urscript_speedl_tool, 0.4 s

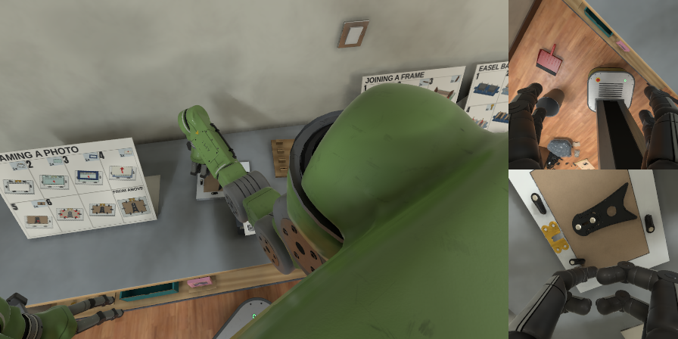R -178 762 536, 0 100 0, -31 0 -95, 0, tips 0 0 147, 18 11 108, -18 11 108, -18 -11 108. L -352 599 4, 0 100 0, 67 0 75, 126, tips 18 74 147, 18 -74 147, -18 -74 147, -18 74 147. Base. Head -48 55. Camera 804, 0 82 57, 100 0 0

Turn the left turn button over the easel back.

speedl(in_tool([-0.032, 0.127, 0.001, 0.00, 0.01, 1.38]), a=5) # right
rq_move(255) # right
set_thumb([0.000, 0.003, 0.000]) # right
set_index([0.000, 0.000, 0.000]) # right
set_middle([0.000, 0.000, 0.000]) # right
set_ring([0.000, 0.000, 0.000]) # right
speedl(in_tool([0.000, -0.001, 0.000, 0.00, 0.00, 0.00]), a=5) # left
rq_move(0) # left
set_thumb([0.000, 0.000, 0.000]) # left
set_index([0.000, 0.000, 0.000]) # left
set_middle([0.000, 0.000, 0.000]) # left
set_ring([0.000, 0.000, 0.000]) # left
set_base([0.000, 0.000, 0.000])
set_head([0.00, 0.00])
